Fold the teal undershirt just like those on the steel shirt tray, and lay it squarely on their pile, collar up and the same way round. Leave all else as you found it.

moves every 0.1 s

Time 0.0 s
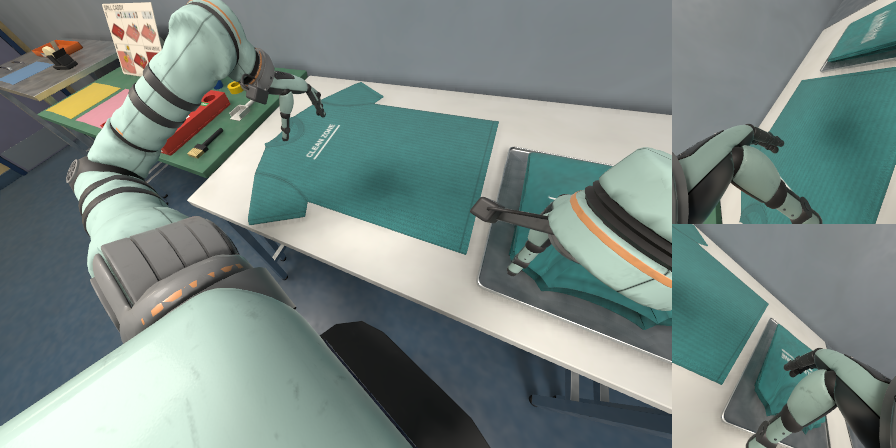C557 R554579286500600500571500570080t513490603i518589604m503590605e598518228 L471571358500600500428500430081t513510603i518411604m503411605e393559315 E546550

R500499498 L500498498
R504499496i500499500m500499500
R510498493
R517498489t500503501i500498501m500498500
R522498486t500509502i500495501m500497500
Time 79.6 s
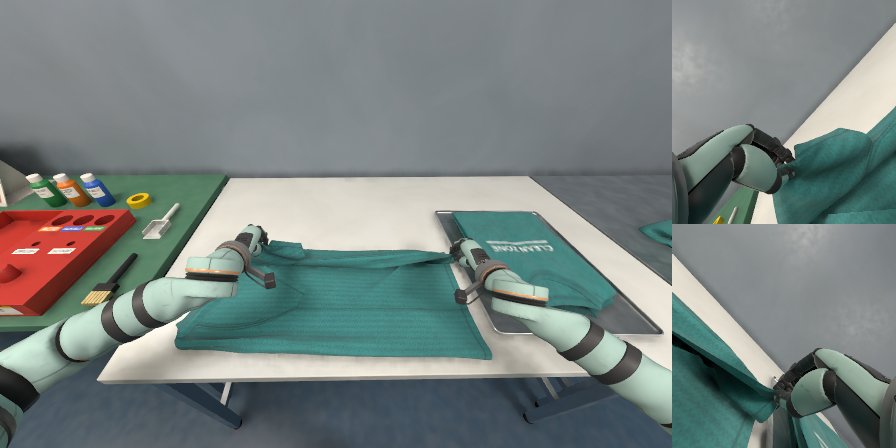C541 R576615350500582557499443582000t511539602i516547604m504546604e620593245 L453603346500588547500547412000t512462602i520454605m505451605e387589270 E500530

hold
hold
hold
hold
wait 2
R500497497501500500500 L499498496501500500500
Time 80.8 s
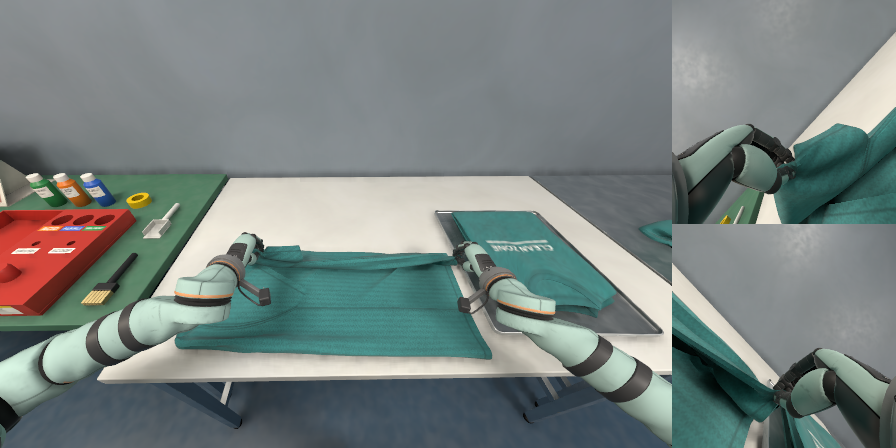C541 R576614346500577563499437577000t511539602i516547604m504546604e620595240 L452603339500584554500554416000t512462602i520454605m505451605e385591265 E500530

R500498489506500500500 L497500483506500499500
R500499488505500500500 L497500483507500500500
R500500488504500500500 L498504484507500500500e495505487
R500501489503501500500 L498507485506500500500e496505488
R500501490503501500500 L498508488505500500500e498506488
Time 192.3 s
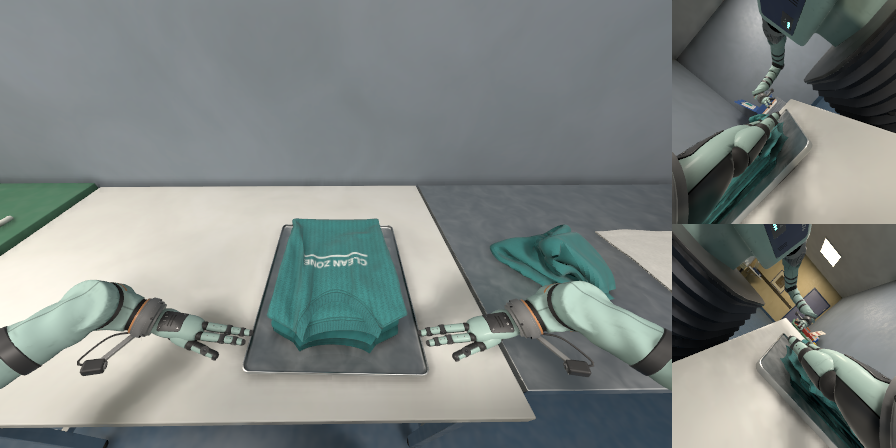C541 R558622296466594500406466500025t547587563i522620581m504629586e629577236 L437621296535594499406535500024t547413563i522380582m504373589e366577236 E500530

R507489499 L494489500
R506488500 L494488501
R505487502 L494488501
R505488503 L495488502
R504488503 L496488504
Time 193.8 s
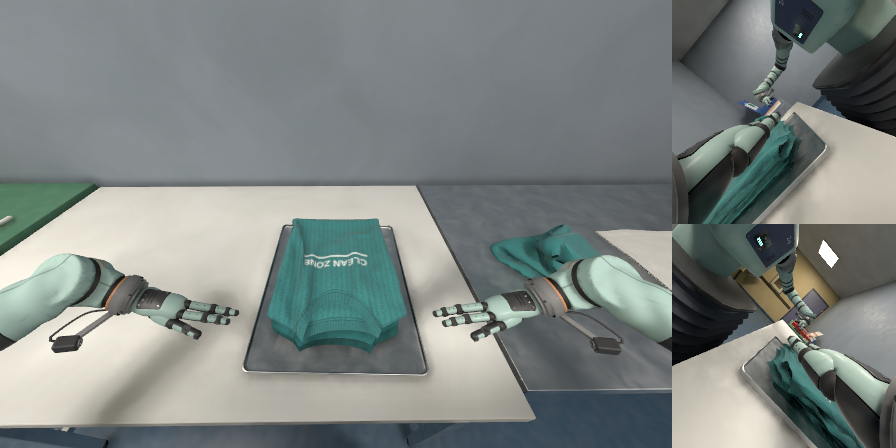C541 R563610299466594500406466501025t547587563i522620581m504629586e631570237 L433610300535594499406535500024t547413563i522380582m504373589e365570238 E500530

R501490498501506500500 L499490497500494500500
R502485497500508500500 L499486496500492500500
R503482496500511500500e503491485 L497482496500489500500e496490485
R503479496500514500500e503495480 L497479495500487500500e497494481
R504476496500515500500e503493479 L497477495500485500500e497491478
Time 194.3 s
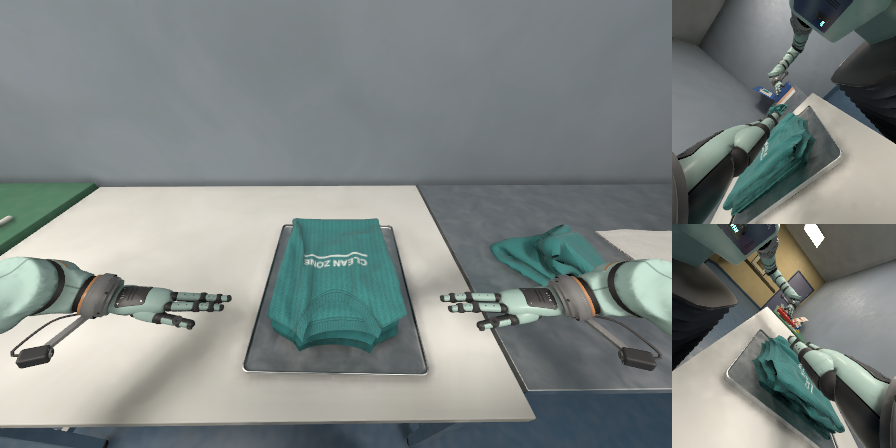C541 R564601298467594507408467520025t547587563i522620581m504629586e633565229 L432601298534594507408534480024t547413563i522380582m504373589e363564230 E500530

R504475496500515500500e502488479 L497476495500484500500e497486479
R503476496500515500500e502485481 L497476495500485500500
R503478496500513500500e502487482 L498478496501487500500
R502481496500512501500e501491485 L498481497501489500500
R501485498500509501500 L498485497500491500500
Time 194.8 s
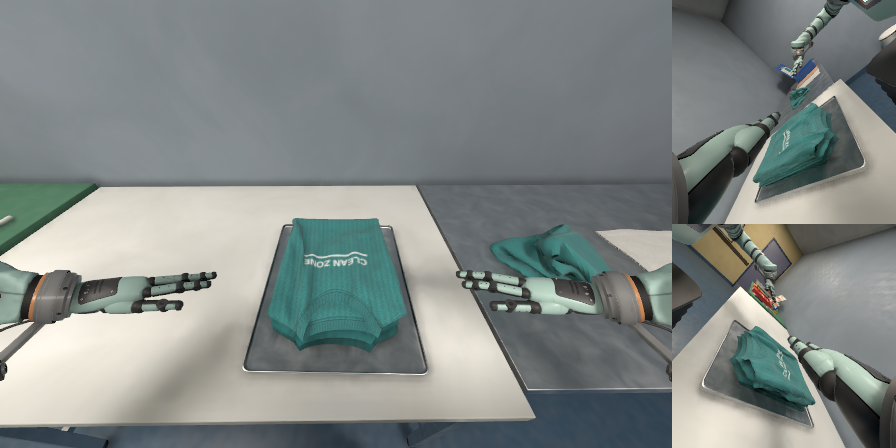C541 R566590297470594515417466543025t547587563i522620581m504629586e633558218 L430589297530594516416534458024t547413563i522380582m504373589e362558219 E500530

R501489498500506500500 L499489497500493499500
R501493498
R500497499501501500500 L500498499500499500500
hold
hold
Lm500499499
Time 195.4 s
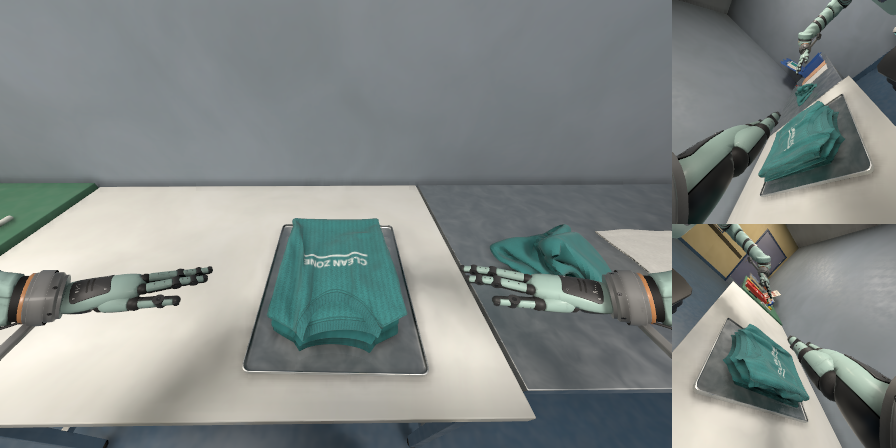C541 R566588297471594517418466547025t547587563i522620581m504629586e633557216 L430588297530594517419535453024t547413563i522380582m504373589e362557217 E500530

Lt509506503i499504504m500502502
Lt519527517i498513512m500508506
Lt511552532i497520516m500520513
Lt483572538i496525517m500530513
Lt451573525m500527509
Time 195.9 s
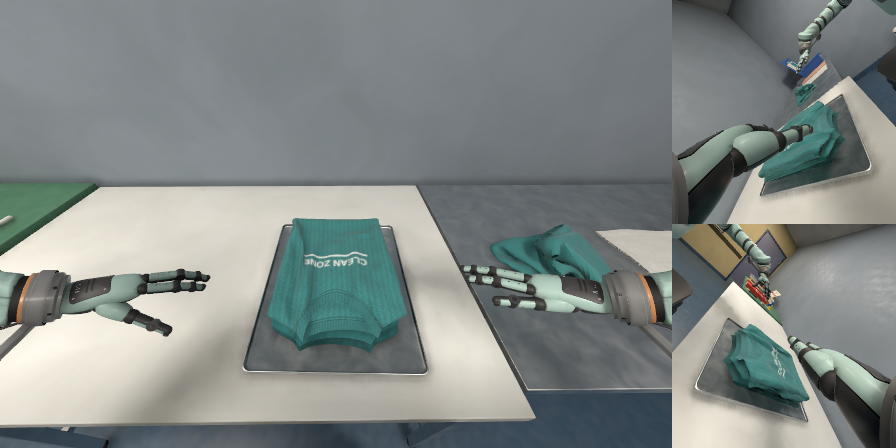C541 R566588297471594517418466547025t547587563i522620581m504629586e633557216 L430588297530594517419535453051t560460594i519399598m504394602e362557217 E500530

Lt458547511i499512506
Lt471526499i500505502
Lt488510497
Ri500500501
Rt509494503i499496505m500498502
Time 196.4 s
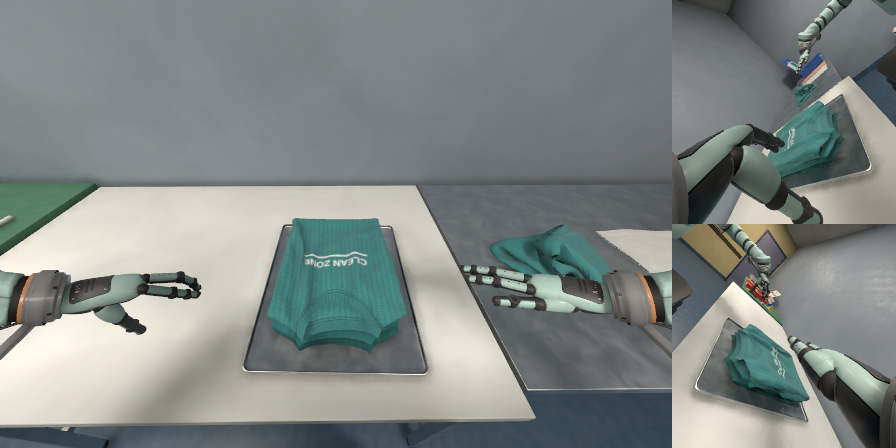C541 R566588297471594517418466547025t547587563i522620581m504629586e633557216 L430588297530594517419535453081t514509603i518412605m504410605e362557217 E500530

Rt519472517i498489512m500490509
Rt511447532i496476519m500476516
Rt483428537i496475517m500472515
Rt451428525i498483510m500473510
Rt458452510i499490505m500483504
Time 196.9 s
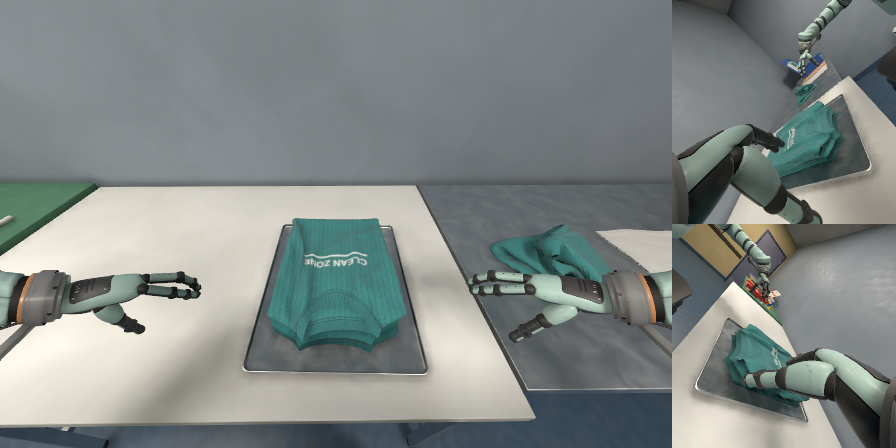C541 R566588297471594517418466547068t543515604i518594602m504598604e633557216 L430588297530594517419535453081t513510603i518413605m504410605e362557217 E500530

Rt472475499
Rt490490497
Rt494495498
hold
Rt498499500
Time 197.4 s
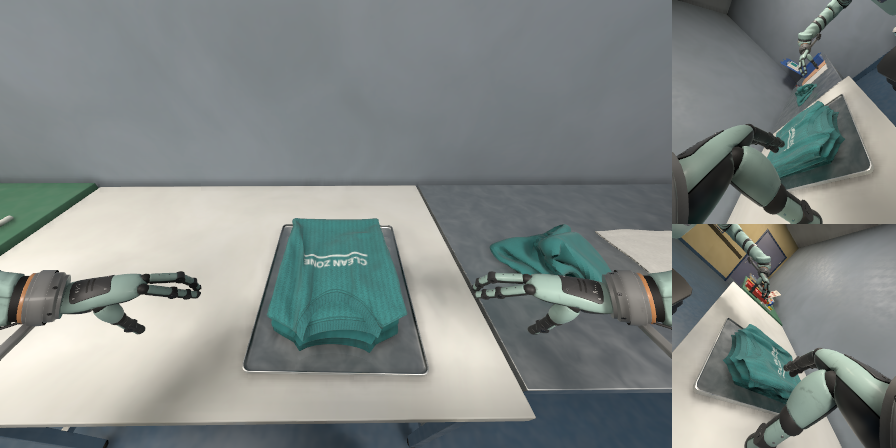C541 R566588297471594517418466547080t513489603i518588605m504590605e633557216 L430588297530594517419535453081t513510603i518412605m504410605e362557217 E500530

hold
hold
hold
hold
hold
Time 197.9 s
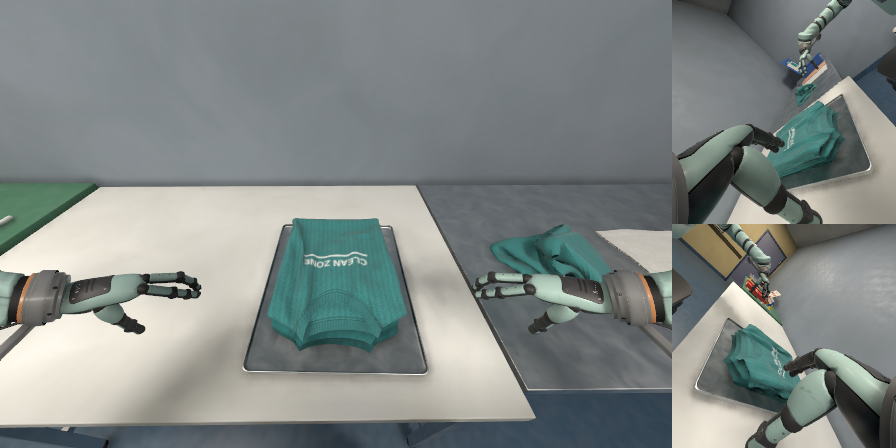C541 R566588297471594517418466547080t513489603i518588605m504590605e633557216 L430588297530594517419535453081t513510603i518412605m504410605e362557217 E500530

hold
hold
hold
hold
hold
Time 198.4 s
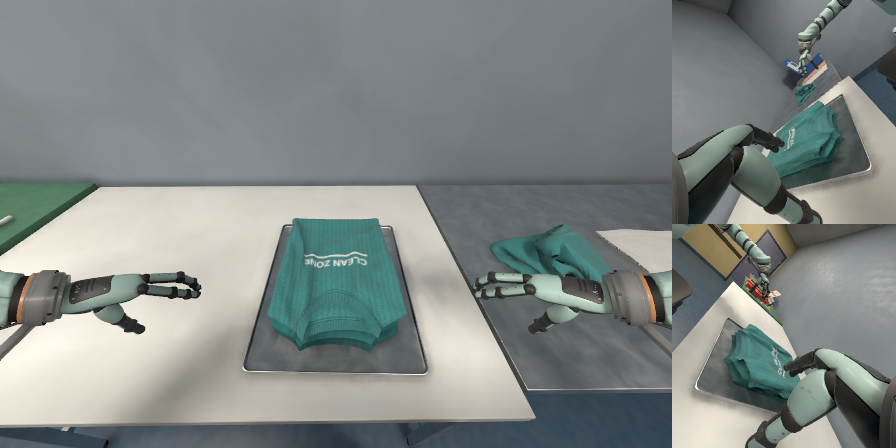C541 R566588297471594517418466547080t513489603i518588605m504590605e633557216 L430588297530594517419535453081t513510603i518412605m504410605e362557217 E500530

done
